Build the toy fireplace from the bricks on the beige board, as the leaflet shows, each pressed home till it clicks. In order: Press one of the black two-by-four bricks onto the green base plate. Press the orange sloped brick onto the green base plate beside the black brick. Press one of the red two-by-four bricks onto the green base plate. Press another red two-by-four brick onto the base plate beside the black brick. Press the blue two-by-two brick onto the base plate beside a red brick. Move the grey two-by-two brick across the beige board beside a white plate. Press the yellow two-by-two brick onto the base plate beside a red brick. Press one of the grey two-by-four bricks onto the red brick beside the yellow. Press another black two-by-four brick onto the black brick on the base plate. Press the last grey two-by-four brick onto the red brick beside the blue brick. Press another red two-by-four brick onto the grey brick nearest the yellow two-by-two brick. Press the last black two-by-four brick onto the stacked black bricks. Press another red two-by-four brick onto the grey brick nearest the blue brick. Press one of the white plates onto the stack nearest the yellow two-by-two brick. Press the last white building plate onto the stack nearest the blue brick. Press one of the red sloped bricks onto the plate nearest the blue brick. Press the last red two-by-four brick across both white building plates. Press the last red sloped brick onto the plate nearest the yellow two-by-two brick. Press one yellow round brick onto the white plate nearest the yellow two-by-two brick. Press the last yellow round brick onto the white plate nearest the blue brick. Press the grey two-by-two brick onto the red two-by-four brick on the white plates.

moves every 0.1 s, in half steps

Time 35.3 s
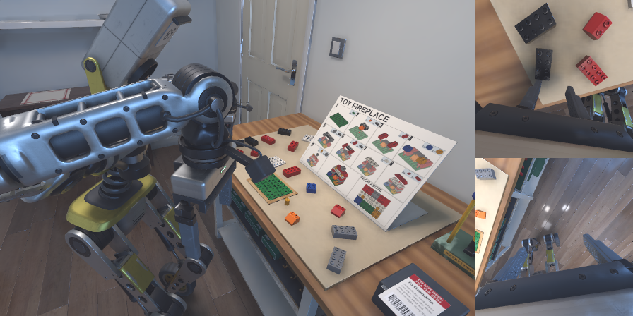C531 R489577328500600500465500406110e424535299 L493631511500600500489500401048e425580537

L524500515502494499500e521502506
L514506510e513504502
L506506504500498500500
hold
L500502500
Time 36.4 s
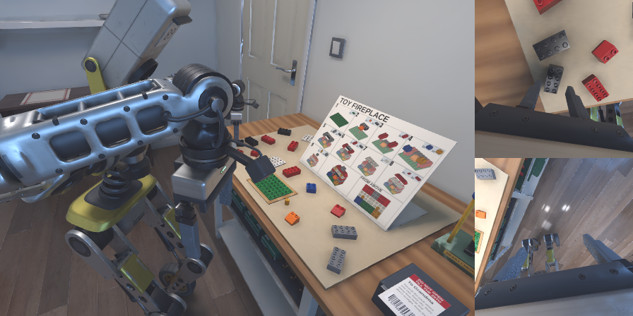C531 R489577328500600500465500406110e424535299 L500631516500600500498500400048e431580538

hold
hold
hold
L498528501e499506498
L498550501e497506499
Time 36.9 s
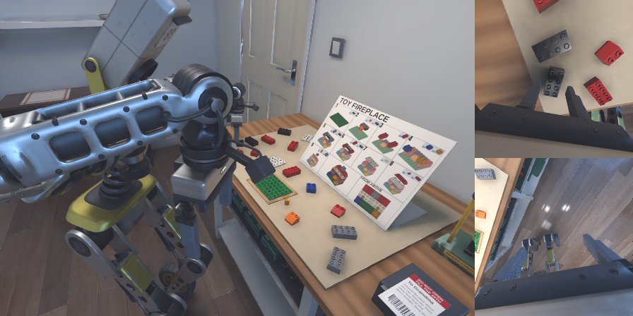C531 R489577328500600500465500406110e424535299 L500636517500600500497500400048e431580538

L501542502e502502499
L500520500e500500500
hold
hold
L500500500501500502470
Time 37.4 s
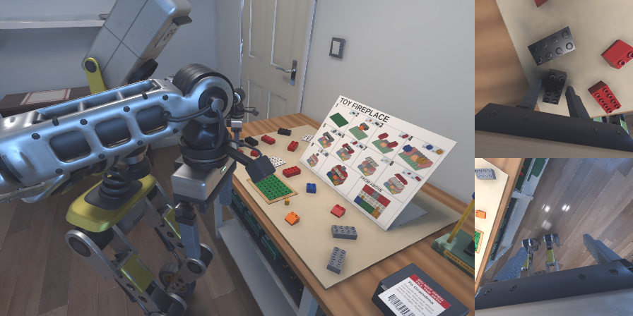C531 R489577328500600500465500406110e424535299 L500640517500600500497500400046e431581538

hold
L500500500500500500500
hold
hold
hold
L500482500
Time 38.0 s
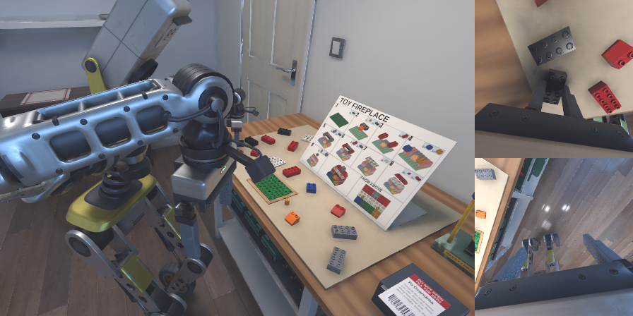C531 R489577328500600500465500406110e424535299 L500640517500600500497500400031e431580538

L503466495500502500500
L512458473500510500500
L526460445500522500500
L542470417500536500500e585490510
L553482397500544500500e615484505
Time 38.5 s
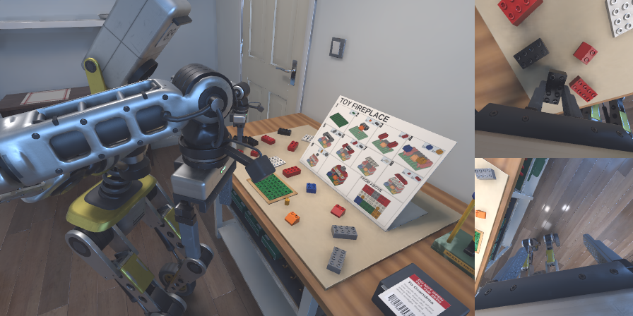C531 R489577328500600500465500406110e424535299 L505630506500600500482500402031e442578540

L558492387500546500500e631478495
L557500385500546500500
L556504387500548500500
L556506387498548501500
L558508387498546501500
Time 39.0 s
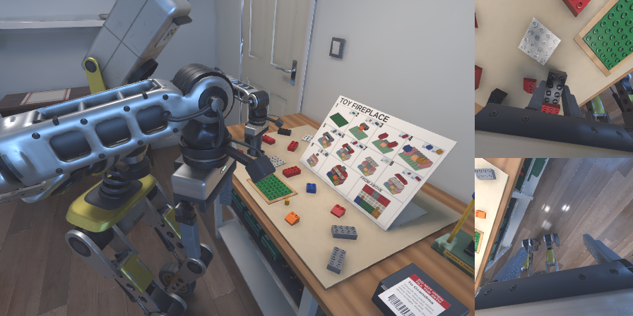C531 R489577328500600500465500406110e424535299 L521630476500600501441500419031e478571533

L558510387497546499500
L558510387497548499500e604476418
L555510392499546498500
L547510411499536498500
L533510434497526499500
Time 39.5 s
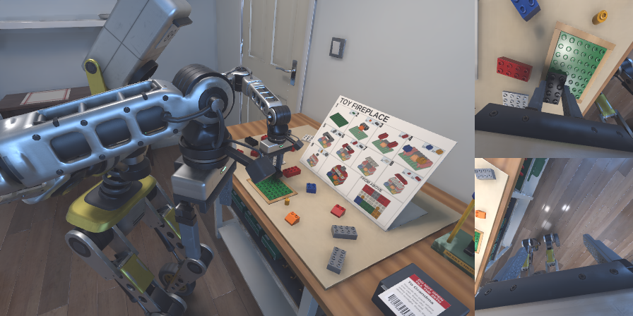C531 R489577328500600500465500406110e424535299 L535633447500600501414500449031e505566511

L519510467497514499500
L507508489
L502504499500502500500
hold
hold
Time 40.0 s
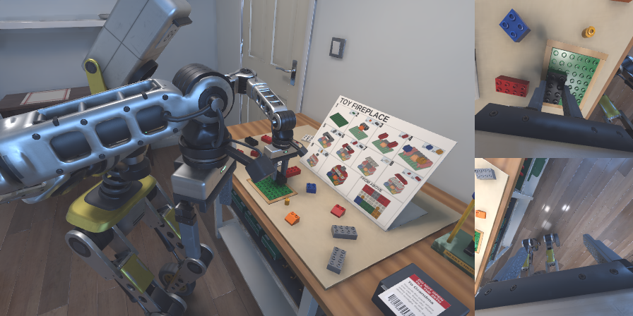C531 R489577328500600500465500406110e424535299 L537634442500600500411500455031e508566507

L501500502
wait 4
L501500502
hold
hold
hold
L501512496
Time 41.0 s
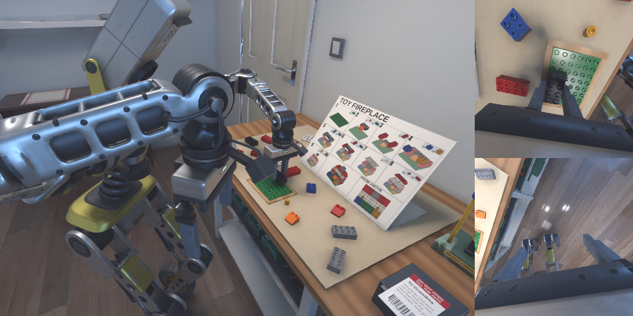C531 R489577328500600500465500406110e424535299 L537634443500600500411500455031e508566507

L501522491500498500500
L507520496
L509508503
L499506503
L492504501
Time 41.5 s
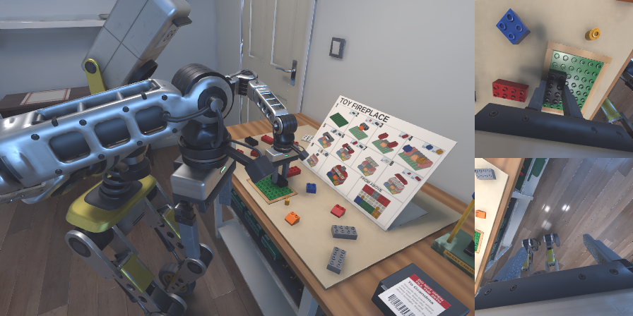C531 R489577328500600500465500406110e424535299 L538637442500600500411500454031e509567506

L495504504
L504504507
L504512505
L498520501
hold
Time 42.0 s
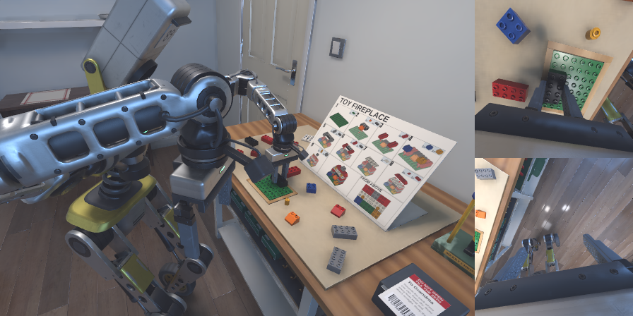C531 R488577328500600500465500406110e424535299 L538638442501600500411501454031e509567506

hold
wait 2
L498520501
L498522501
L498522501
hold
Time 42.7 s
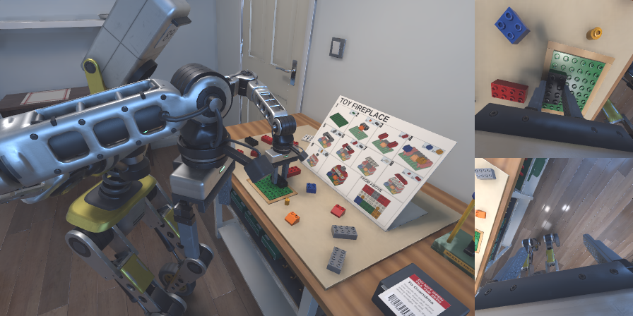C531 R488577328500600500465500406110e424535299 L538638442501600500411501454031e509568506

hold
hold
L498510501
L498502501501500502510
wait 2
L500498500
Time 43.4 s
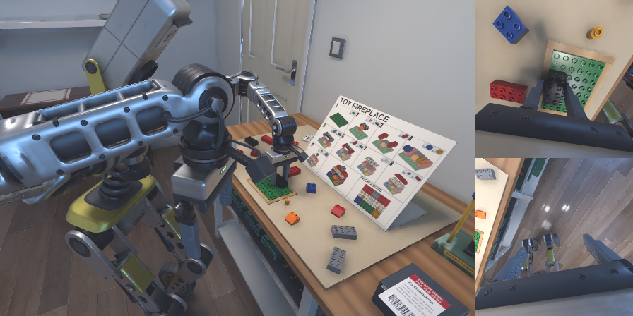C531 R489577328500600500465500406110e424535299 L538639442500600500411500454041e509568506

hold
hold
hold
L500482500
L501462496500504500500
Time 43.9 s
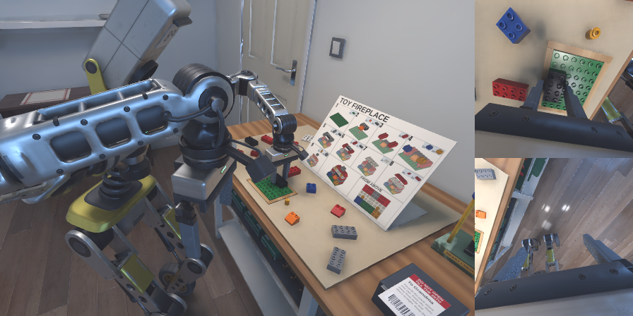C531 R489577328500600500465500406110e424535299 L538636442500600500411500454041e509567506

L501458472500524500500
L504466446500548500500
L506480422500570500500e535484432
L508490409500584500507
L508498403500588500500
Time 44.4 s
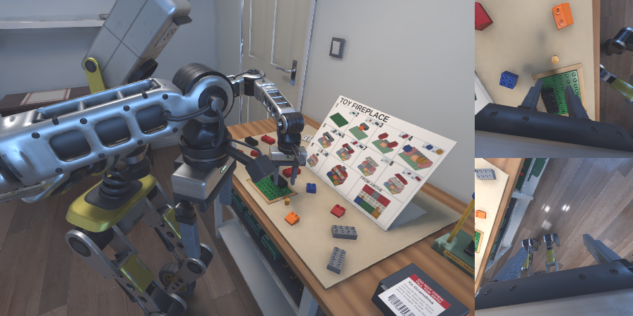C531 R489577328500600500465500406110e424535299 L539629424500600500400500510048e515564494

L506504401500588500500
L508506401500590500500
L507508405500588500500
L507508418498576501500
L504508436498560501500
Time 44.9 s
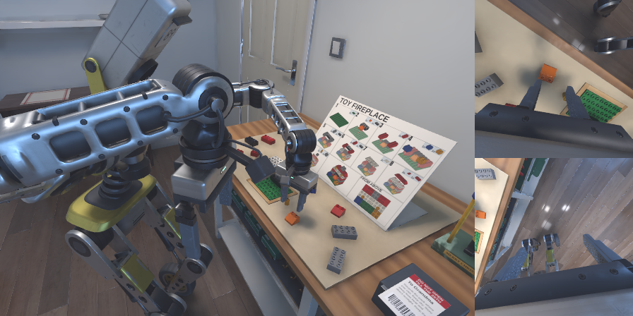C531 R489577328500600500465500406110e424535299 L541631400499600501435499576048e521566470

L503508463499534498500
L500508487499512498500
L502506499
hold
hold
hold
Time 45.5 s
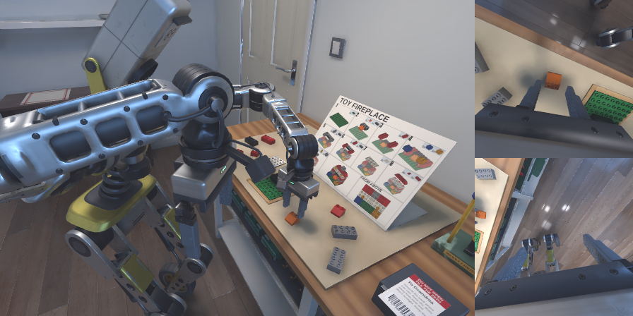C531 R489577328500600500465500406110e424535299 L541633397500600500443500582048e521568465

L502526499
L502548499500502500500
L500542500
L500520500
L500506500
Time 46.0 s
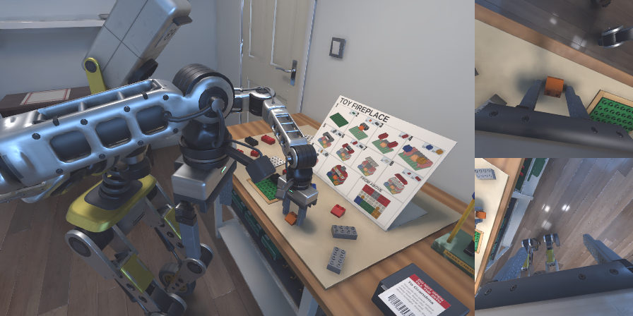C531 R489577328500600500465500406110e424535299 L542640396500600500443500582048e521571464

hold
L500500500500500500470
hold
hold
hold
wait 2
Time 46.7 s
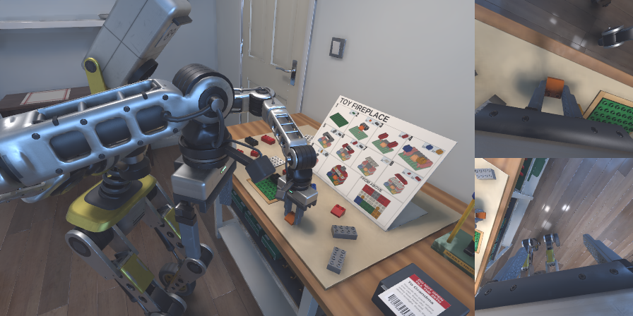C531 R489577328500600500465500406110e424535299 L542640397500600500443500582031e521571464

Re500500500 L500482500e500484500
L499464504
L493454530498502501500
L484456562498506501500
L476462594500508500500
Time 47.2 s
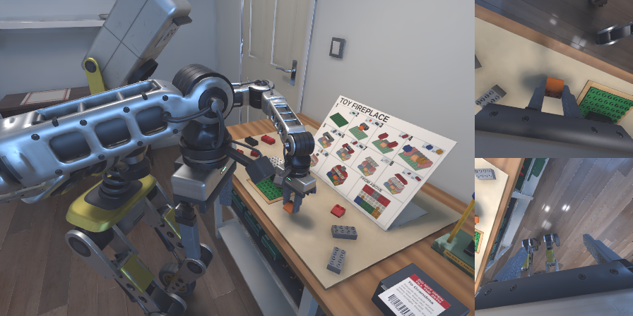C531 R489577328500600500465500406110e424535299 L540632403500600499445501584031e520566472

L471474617503510501500
L467488626501512502500
L469498624501512502500
L472510602503510501500
L479516572503506501500
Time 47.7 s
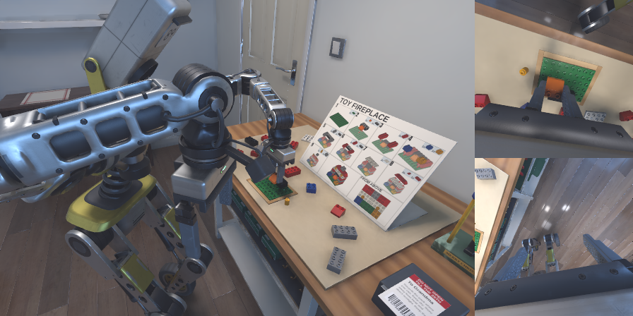C531 R489577328500600500465500406110e424535299 L532629433500600499453501588031e511565502

L490516539
L498512513
hold
hold
hold
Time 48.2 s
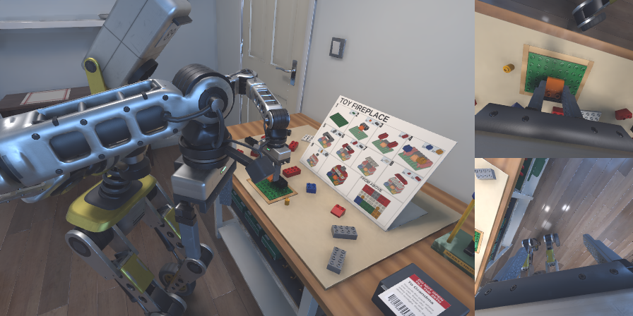C531 R489577328500600500465500406110e424535299 L531631438500600500454500589031e509567506

L500518500500502500500e501498497
L500534500
L501534504
L504524505
L506514498
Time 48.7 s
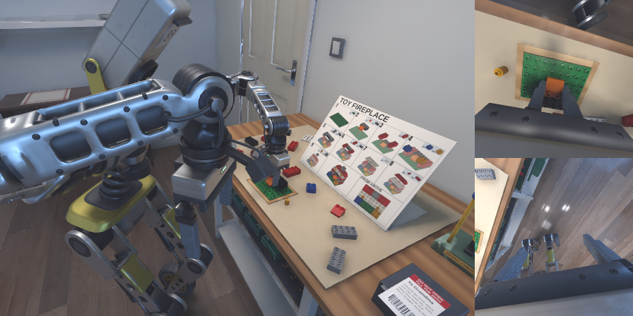C531 R489577328500600500465500406110e424535299 L531638439500600500455500589031e509568506

L503506491
L499504498
L496504508
L496510506
L498518501
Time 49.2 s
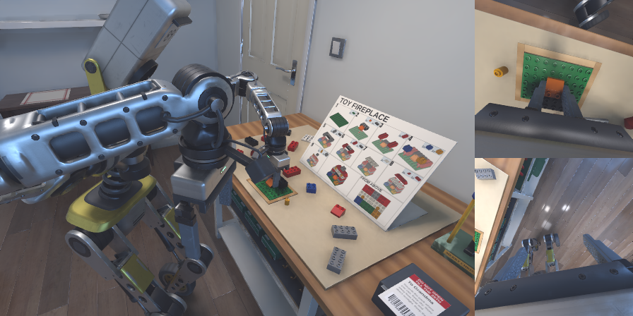C531 R489577328500600500465500406110e424535299 L531638438501600499455501589031e509568506

L498520501
L498514501
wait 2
L498508501
L498502501500500500510
hold
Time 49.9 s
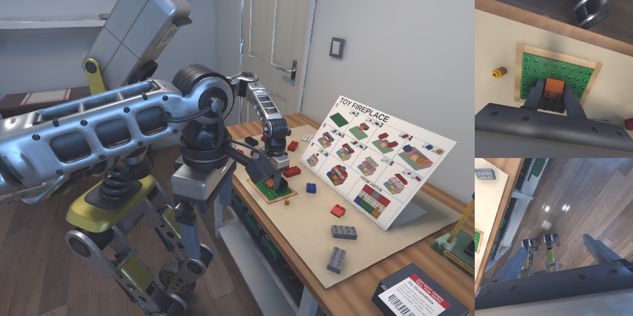C531 R489577328500600500465500406110e424535299 L531639438500600500455500589041e509569506

L500500500
hold
hold
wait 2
L500480500
L497462505500496500500
